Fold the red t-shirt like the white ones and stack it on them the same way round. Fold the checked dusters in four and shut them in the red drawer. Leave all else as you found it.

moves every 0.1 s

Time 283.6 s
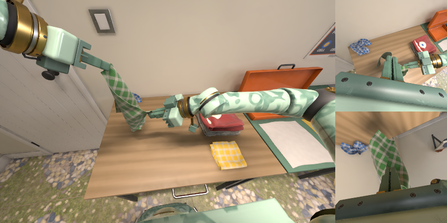C549 R486581317415548522475500403002e604553297 L460539320537570561586500448002e382538268 E492548

R524489499496505487500 L492517490494506504500
R523489498496505487500 L493519490494506504500
R522489497496505486500 L495519489493506504500
R520489497496505486500 L496519489493506505500
R518489497496505487500 L498519490494506505500
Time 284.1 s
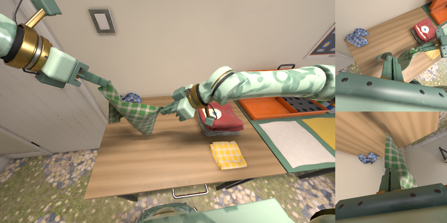C549 R498576316431568525466500406002e608537296 L457549315537579548579500439002e379541265 E492548

R516489497496504487500 L500518490494506505500
R514489496495504487500 L501518490494506505500
R513489496495504487500 L501518490494505506500
R512489495495504487500 L501518489493505506500
R512489495495505487500 L502517489493505506500
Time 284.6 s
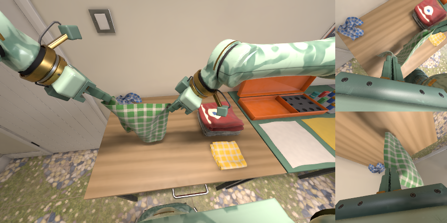C549 R505570314449583522459500409002e605524296 L458558310533588536573500432002e379542265 E492548

R511489495494505487500 L502517489494506506500
R509489496495504487500 L502517489494506505500
R506491496496503489500 L501514491495504504500
R504493496497503492500 L501510493496503504500
R503496498498502496500 L501505496
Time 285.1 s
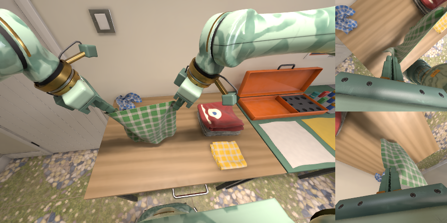C549 R509566311466592518454501411002e599513296 L459566305528593525567500426002e381543267 E492548

hold
hold
hold
hold
hold
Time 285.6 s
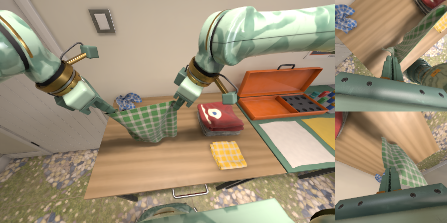C549 R509566312467593518453500411002e599512296 L459566305528593525567500426002e381543267 E492548

hold
hold
hold
hold
hold
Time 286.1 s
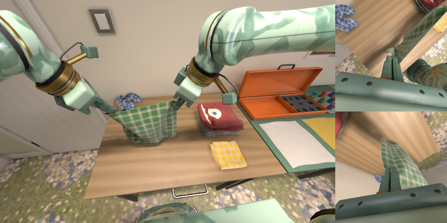C549 R509566312467593518453500411002e599512296 L459566305528593525567500426002e381543267 E492548

hold
hold
hold
hold
hold
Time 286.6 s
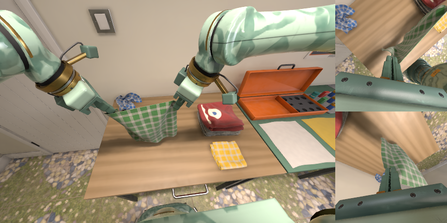C549 R509566312467593518453500411002e599512296 L459566305528593525567500426002e381543267 E492548

hold
hold
hold
L500499499
hold
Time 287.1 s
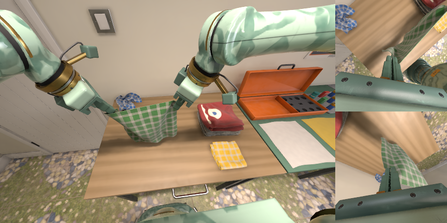C549 R509566312467593518453500411002e599512296 L459566305528593525567500426002e381543267 E492548

hold
hold
hold
hold
hold
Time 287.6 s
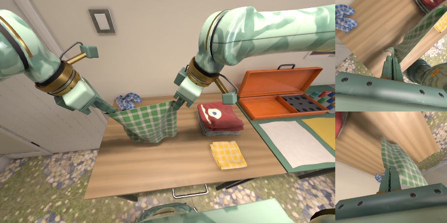C549 R509566312467593518453500411002e599512296 L459566305528593525567500426002e381543267 E492548

hold
R500499499 L500500499499497499500
R500500498500500499500 L500500498497492499500
R500501497499499499500 L500501497496488498500
R500501496499499499500 L500501496495485498500
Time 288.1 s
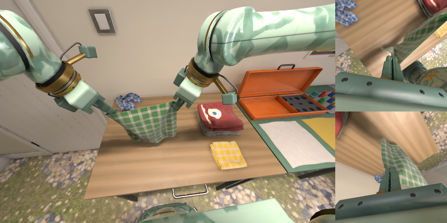C549 R509566311467593517454500411002e598512296 L459566304526593525576496436002e381541267 E492548

R500501496 L500501496495483497500
R501501496500499499500 L500500496495482497500
R501501496499499498500 L500501496494482497500
R500501496 L500501496494482497500
R500501496 L501501496495483497500
